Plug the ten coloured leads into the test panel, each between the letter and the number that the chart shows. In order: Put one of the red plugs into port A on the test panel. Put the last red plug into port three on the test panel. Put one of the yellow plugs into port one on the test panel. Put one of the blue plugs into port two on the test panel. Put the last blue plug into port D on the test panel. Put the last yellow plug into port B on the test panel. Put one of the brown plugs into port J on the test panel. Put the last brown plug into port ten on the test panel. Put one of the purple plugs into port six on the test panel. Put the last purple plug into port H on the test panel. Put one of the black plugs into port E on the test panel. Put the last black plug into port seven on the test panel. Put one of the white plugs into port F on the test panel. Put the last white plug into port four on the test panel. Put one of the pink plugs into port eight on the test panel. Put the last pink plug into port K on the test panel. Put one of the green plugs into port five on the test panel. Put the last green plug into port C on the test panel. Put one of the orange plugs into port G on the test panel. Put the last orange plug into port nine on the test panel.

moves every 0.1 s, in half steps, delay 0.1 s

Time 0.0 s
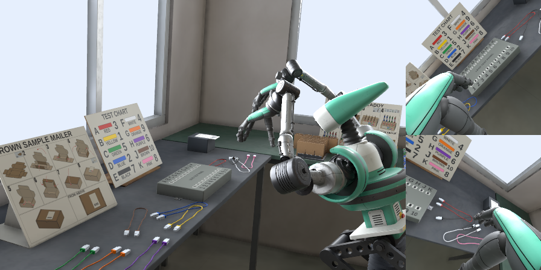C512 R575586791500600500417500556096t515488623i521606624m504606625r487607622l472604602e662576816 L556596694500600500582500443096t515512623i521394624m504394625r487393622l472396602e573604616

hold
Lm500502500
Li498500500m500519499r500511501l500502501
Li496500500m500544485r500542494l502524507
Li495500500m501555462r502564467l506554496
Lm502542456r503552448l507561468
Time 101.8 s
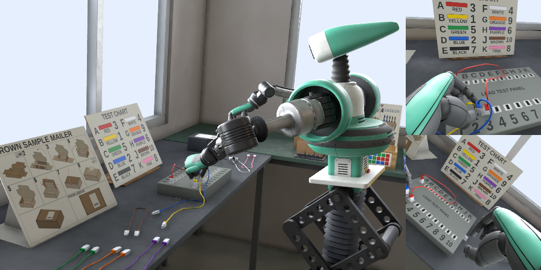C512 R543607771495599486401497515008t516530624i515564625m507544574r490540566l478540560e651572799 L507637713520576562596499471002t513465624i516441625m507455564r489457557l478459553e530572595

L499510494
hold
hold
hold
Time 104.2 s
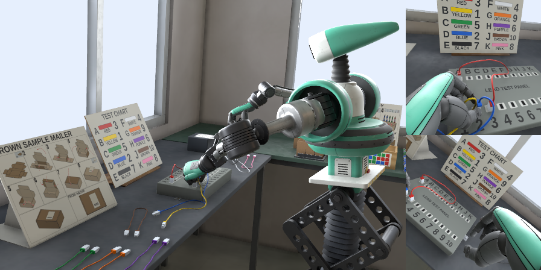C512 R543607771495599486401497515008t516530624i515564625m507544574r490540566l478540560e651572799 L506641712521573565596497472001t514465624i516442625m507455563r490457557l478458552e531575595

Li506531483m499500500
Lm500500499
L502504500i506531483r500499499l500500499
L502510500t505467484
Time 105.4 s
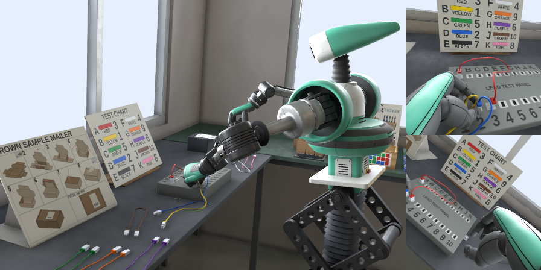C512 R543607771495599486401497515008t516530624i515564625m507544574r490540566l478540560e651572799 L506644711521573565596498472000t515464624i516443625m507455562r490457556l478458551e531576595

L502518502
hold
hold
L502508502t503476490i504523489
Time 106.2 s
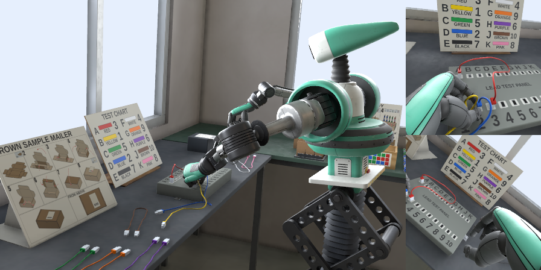C512 R543607771495599486401497515008t516530624i515564625m507544574r490540566l478540560e651573799 L506643711521573565596497472003t514466624i516441625m507455563r490457556l478458551e531576595

L502496500t500502500i500498500e498492502
L500480496t500503500i499497500e501484494
L498458488m500500499e504470484
L489430474494502503500
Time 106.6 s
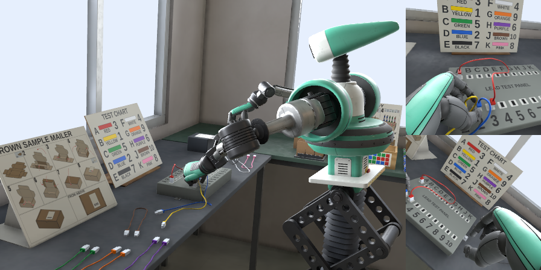C512 R543607771495599486401497515008t516530624i515564625m507544574r490540566l478540560e651572799 L506641711521573565596497472007t514468624i516438625m507455563r490457556l478458551e531574595

L484416464483504508500t501502500m500499503r500500503l500501501
L475432455464510516500m500501505r500502506l501502505
L470462448447514522500i500499500m499501508r500501504l500501504
L466492447438518527500m499501506r500502505l500501503
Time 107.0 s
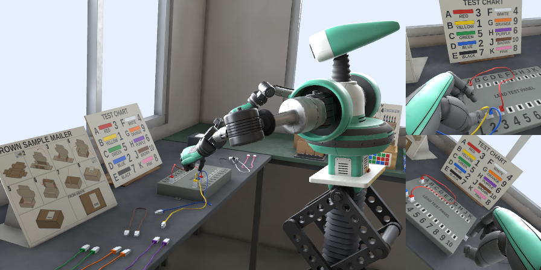C512 R543607771495599486401497515008t516530624i515564625m507544574r490540566l478540560e651572799 L503628704518582555595499470009t515470624i515437625m507455565r490457559l478459552e533565589

L466514447436518528500r500501504l501502503
L464532449438516531500m500500502r500502503l501502503
L464544449439516533500m500500502r500500502e477494535
L464542447441516535500m500500502r500500502l500500502
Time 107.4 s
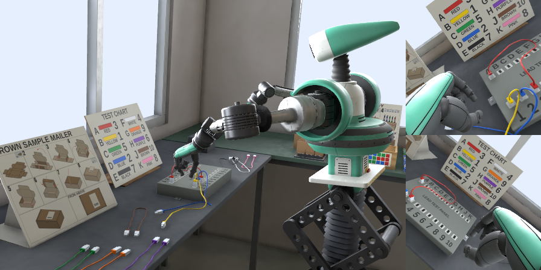C512 R543607771495599486401497515008t516530624i515564625m507544574r490540566l478540560e651572799 L495630692504599515591502459009t515470624i516436625m506457571r490459564l479462557e531561592

L464532447441516537500m500500502
L466524447443516539500m500500502
L468520448442516541500l500499501
L468518448444516541500
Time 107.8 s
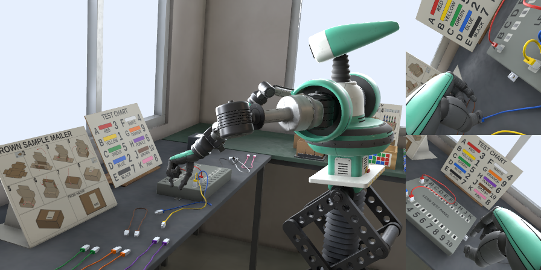C512 R543607771495599486401497515008t516530624i515564625m507544574r490540566l478540560e651572799 L486638678475592471584506445009t515470624i516436625m506457574r490459566l478462559e527562598

L468518448449514540500e489508525
L472522452455514537500e491510523
L477528461464512532500e491512525
L487536476477506519500e493518521
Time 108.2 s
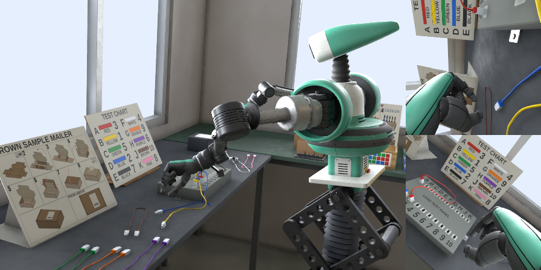C512 R543607771495599486401497515008t516530624i515564625m507544574r490540566l478540560e651572799 L479641667449567447576506435009t515470624i516436625m506457574r490459566l478461560e525563602

L493538491
L498526498498500502500
hold
hold
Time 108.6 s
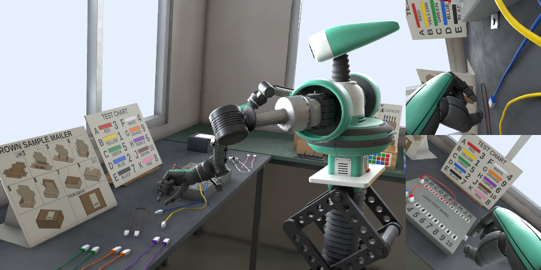C512 R543607771495599486401497515008t516530624i515564625m507544574r490540566l478540560e651572799 L477647665444560443574506433009t515470624i516436625m506457574r490459566l478461560e524567606

hold
hold
L498514504500502500500
L493528505502502498500
L494534503502502498500
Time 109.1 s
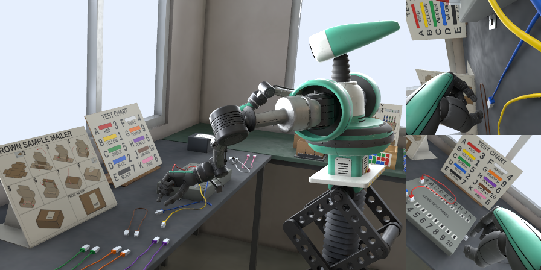C512 R543607771495599486401497515008t516530624i515564625m507544574r490540566l478540560e651572799 L477649665443560444574506432009t515470624i516436625m506457574r490459566l478461560e524567606

L496530501
L498530500500502500500
L500524502
L500514500
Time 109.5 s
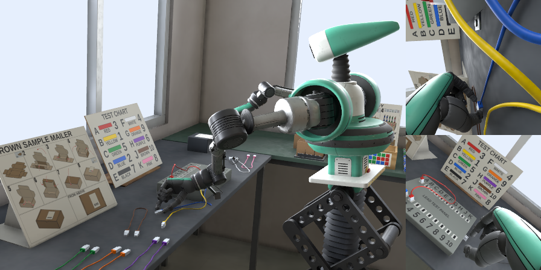C512 R543607771495599486401497515008t516530624i515564625m507544574r490540566l478540560e651572799 L476655665443561445573506432009t515470624i516436625m506457574r490459566l478461560e524570609

hold
L500506498t503500501
Lt504500501
Lt504499501i500503500
L498504498t503495500i500505500
hold
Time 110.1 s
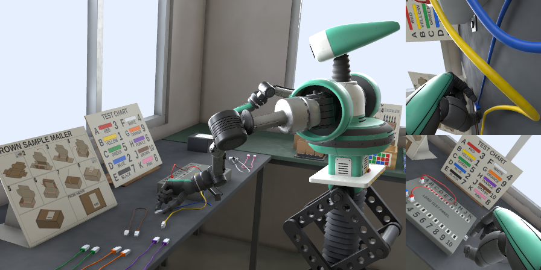C512 R543607771495599486401497515008t516530624i515564625m507544574r490540566l478540560e651572799 L477656666443561445573506432009t512470624i515436626m506457574r490459566l478461560e524571610

L499502496t503494500i501507500
Lt503495500i501507500
Lt502495500i501508499
L500500498t502498499i501505498
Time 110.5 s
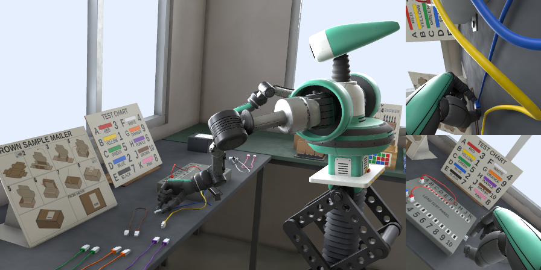C512 R543607771495599486401497515008t516530624i515564625m507544574r490540566l478540560e651572799 L476656666443561445573506432003t513466625i515440627m506457574r490459566l478461560e524571609

L500484498t503493498i502510497m500500499r500500499l501500499
L502462500502498498500t503488496i502515495m500500497r500500497l501500497e500476486
L504438519511496491500t502486495e500466484
L509430541520494482500t502487496i502511496m500500497r500500497l501500497
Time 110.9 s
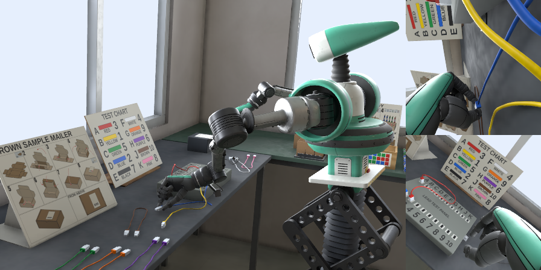C512 R543607771495599486401497515008t516530624i515564625m507544574r490540566l478540560e651572799 L476653666444562445573506432001t514466625i516443626m506457573r490459565l479461559e524569608

L511438572536490470500t501486495i502513495m500500497r500500497l501499497
L515448593547486460500t501491497i501509497m500500497
L515442603554484454500t501493498i501507498m500500497r500500497l500500498
L517430605558484457500t502491497i502509497m500500497r500500497l500500498e495476511
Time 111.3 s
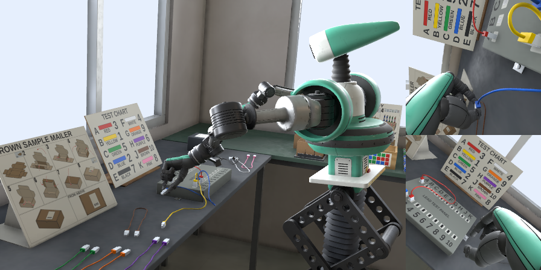C512 R543607771495599486401497515008t516530624i515564625m507544574r490540566l478540560e651572799 L480640682465585462580506440001t513465624i516442626m506456569r490460561l479460555e523564607

L517430603560484459500t502489497i502510496m500500497e495478511
L518438601561482461500t502488497i502512496m500500497r500499498l500499498
L518460599561484461500t502486496i502513496m500500497r500499498
L518478601563484463500t502485495i502514495
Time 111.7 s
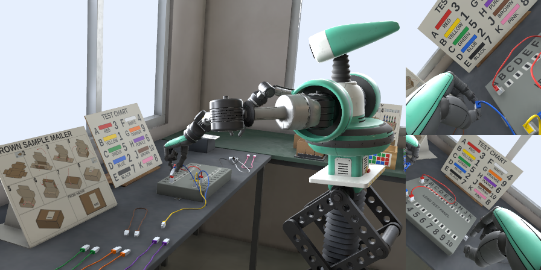C512 R543607771495599486401497515008t516530624i515564625m507544574r490540566l478540560e651572799 L484627704494600499588505453001t514465624i516442626m506456565r490459558l479460552e522560609

L518498601564484468500t502485495i502515494m500499498r500499499l500499499
L518510597564482470500e497538524
L517524587558484473500r499499499
L515534574549488478500r499499499
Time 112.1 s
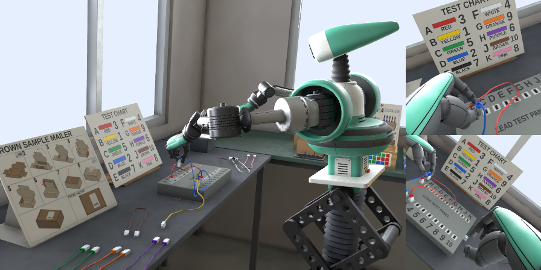C512 R543607771495599486401497515008t516530624i515564625m507544574r490540566l478540560e651572799 L488626727514590542594502465001t513465624i516443626m506455563r490458557l478459551e521566614

L510544546532492488500
L504546517
L500532500
Lt503490497i502511497r500499499
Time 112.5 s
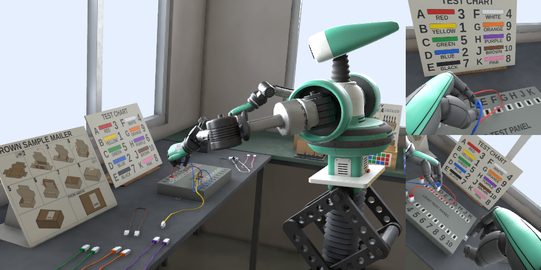C512 R543607771495599486401497515008t516530624i515564625m507544574r490540566l478540560e651572799 L490634735518579559595500470001t513465624i516443626m506455563r490458556l478458551e522575618

Lt503494499i501508498r500499500
Lm500500501r500500501l500500501
Lt502493498i501509497
Lt502491498m500500502
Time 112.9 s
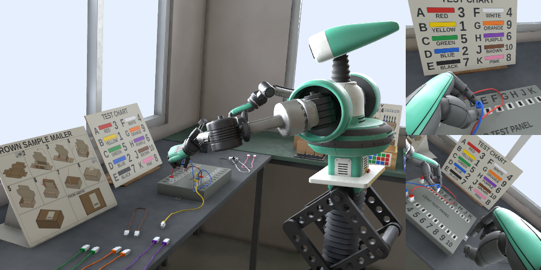C512 R543607771495599486401497515008t516530624i515564625m507544574r490540566l478540560e651572799 L490635735518579559595500470002t514466625i516443626m506455563r490457557l478458551e522576618

hold
hold
L498514500499500496500
L496526501497498492500
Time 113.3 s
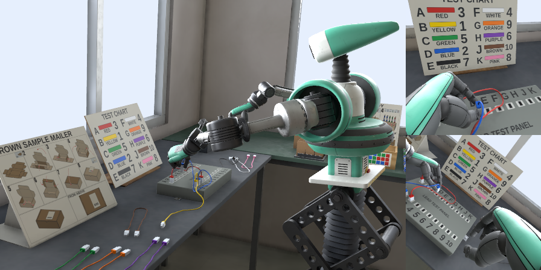C512 R543607771495599486401497515008t516530624i515564625m507544574r490540566l478540560e651572799 L490635735518579558595500470002t514466625i516443626m506455565r490457557l478458552e522576618

L496522501
hold
hold
hold
hold
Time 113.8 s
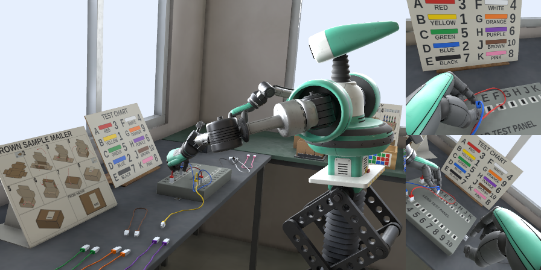C512 R543607771495599486401497515008t516530624i515564625m507544574r490540566l478540560e651572799 L490639735520579558596497471002t514466625i516443626m506455565r490457557l478458552e522577619

L500504500498502500500
L500506500498504500500
L500508500
L498510500
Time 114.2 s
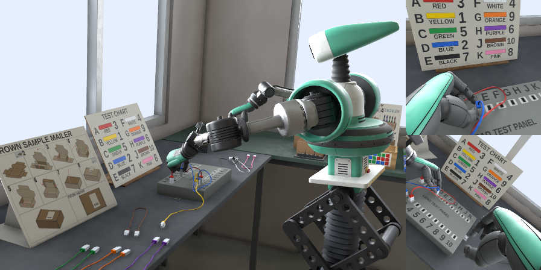C512 R543607771495599486401497515008t516530624i515564625m507544574r490540566l478540560e651572799 L490639735521580557595496469002t514466625i516443626m506455565r490457557l478458552e522577620

L500512500
L500514500i501510497r500500501
Lt501489497i502511497m500500499r501500500
L502510498500500500500t501488496i502512496r500500499
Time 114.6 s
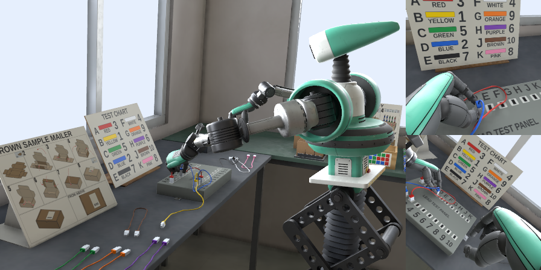C512 R543607771495599486401497515008t516530624i515564625m507544574r490540566l478540560e651572799 L489641735521579557595497469002t515466625i516443626m506455565r490458558l478458552e522578620

Lt501486495i502514495l501500499
Lt501485495i502516494m500500499
Lt502480493i504520492
L502508500t503470487i506530485l500500501
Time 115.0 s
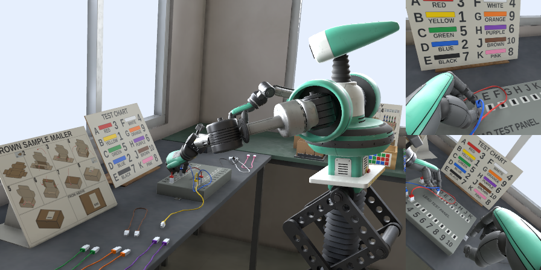C512 R543607771495599486401497515008t516530624i515564625m507544574r490540566l478540560e651572799 L489641735521579557595497469001t515465625i516443626m506455564r490458557l479459551e522578620

L502508500t504465483i506535480
Lt503464483l500499500
Li505535480r500499499l500500499
L500512498
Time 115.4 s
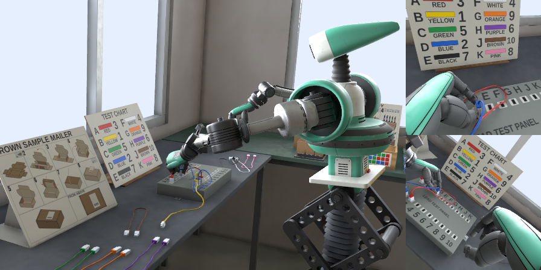C512 R543607771495599486401497515008t516530624i515564625m507544574r490540566l478540560e651572799 L489641735521579557595497469000t514465624i516444626m506455563r490458557l478458551e522578620

L502516496
L502520496
L500524498
L500526498
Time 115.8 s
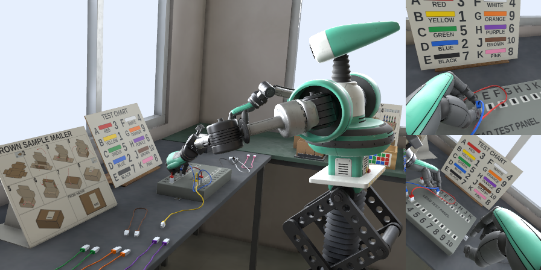C512 R543607771495599486401497515008t516530624i515564625m507544574r490540566l478540560e651572799 L489642735521579558595497469000t514465625i517444626m506455563r490457556l478458551e522578620

L502530498e501504506
L502530498
L502528498
hold
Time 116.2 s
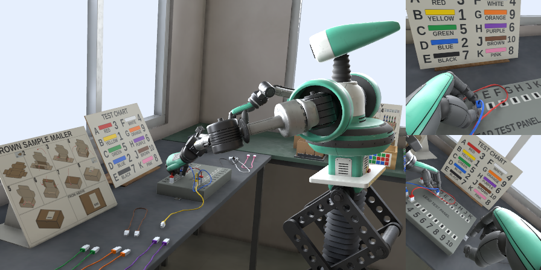C512 R543607771495599486401497515008t516530624i515564625m507544574r490540566l478540560e651572799 L489643735521579558595498469000t514465625i517444626m506455563r490457556l478458551e522578621

hold
hold
L502512500t504467485i505531483r500500501l500500501
L502502500t502481493i502517492m500500503r500501502
L502500502t501499498i499499498m500501508r500501505l501502505
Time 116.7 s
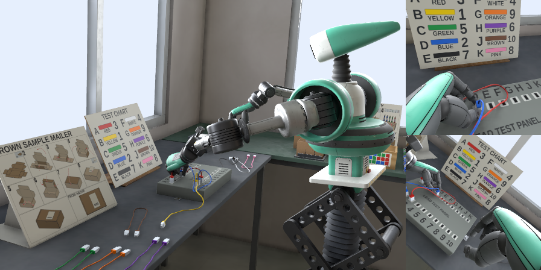C512 R543607771495599486401497515008t516530624i515564625m507544574r490540566l478540560e651572799 L489643735521579558595497469000t514465625i517444626m506455563r490457556l478458551e522578621

Lt501505500i499492500m500501509r500502505l501502508
Lt502505500i499492500r500501504l501502507
L500496498t502505500i499492500m500501503
L499478494t501502500i500497500m500500502r500500502l500500502
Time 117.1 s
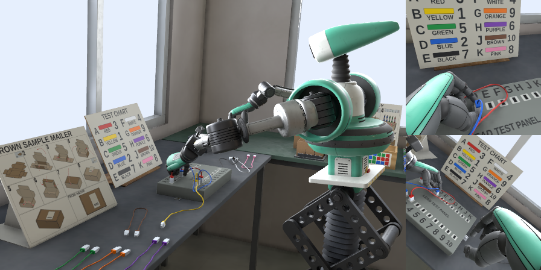C512 R543607771495599486401497515008t516530624i515564625m507544574r490540566l478540560e651572799 L490643735521580557595497469008t515469624i515437625m507456573r490459562l479461559e522578621

L498456486i500500501r500500502
L494432469494498503500t500499500i500501500r500500502
L493418447483498506500r500500502e497444457
L493432414466496512500e500436452
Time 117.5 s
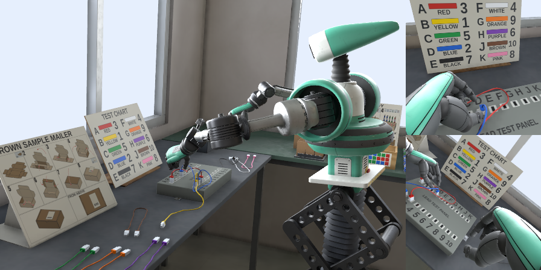C512 R543607771495599486401497515008t516530624i515564625m507544574r490540566l478540560e651572799 L488633731519581555596497470010t516471624i515436625m507456574r490459564l478461560e522574617

L494460388451492518500r500501501
L494492372441490521500r500501501
L492512370437490520500
L491534374437492518500
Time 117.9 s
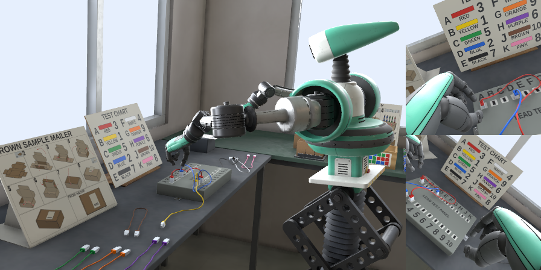C512 R543607771495599486401497515008t516530624i515564625m507544574r490540566l478540560e651572799 L486627707506597525597500477009t516470624i515436625m507456574r490460566l478461560e523564607

L491546378437492516500e506494485
L491546376437490516500e503494492
L489536374437490516500e503496492
L490530372436490514500e503502494
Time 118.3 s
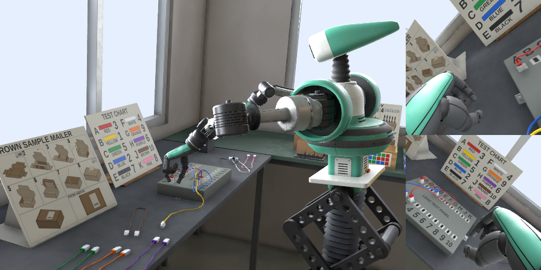C512 R543607771495599486401497515008t516530624i515564625m507544574r490540566l478540560e651572799 L484635680493598483598503482009t516470624i515436625m507456574r490460566l478461560e525562602

L490526370434490514500e502504496
L490522370434490512500e502506498
L490522372436490510500e502510496
L490526388442492509500e500512502
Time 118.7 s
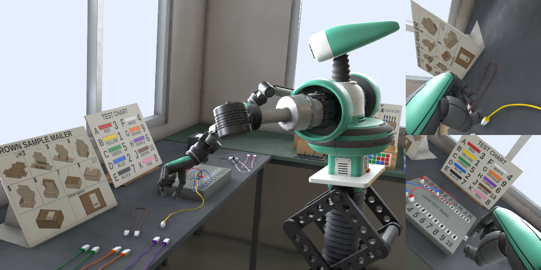C512 R543607771495599486401497515008t516530624i515564625m507544574r490540566l478540560e651572799 L482639653488581443599505487009t516470624i515436625m507456574r490460566l478461560e526563601

L491530412455494506500e497514508
L494536451473496505500
L498538480488498502500
L500526496
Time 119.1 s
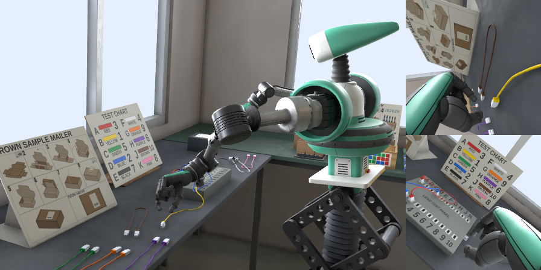C512 R543607771495599486401497515008t516530624i515564625m507544574r490540566l478540560e651572799 L480645637488563423599506489009t516470624i515436625m507456574r490460566l478461560e526566601

hold
hold
hold
L496516500
L492532499498500500500
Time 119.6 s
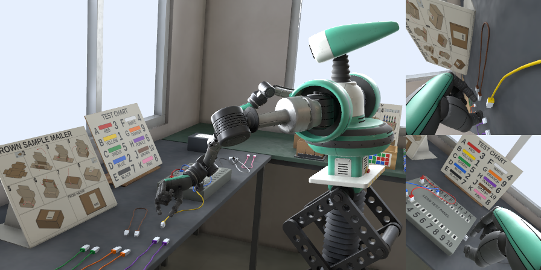C512 R543607771495599486401497515008t516530624i515564625m507544574r490540566l478540560e651572799 L481647637488562422599506489009t516470624i515436625m507456574r490460566l478461560e525567603

L490536499
L488528499
L486512500
L484498500
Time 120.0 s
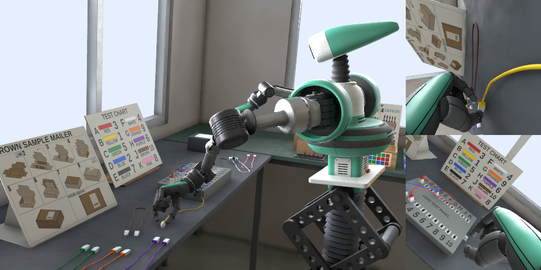C512 R543607771495599486401497515008t516530624i515564625m507544574r490540566l478540560e651572799 L479654636488561422599506489009t516470624i515436625m507456574r490460566l478461560e524570606

L482492502
L480492502
L479498503
L483498504
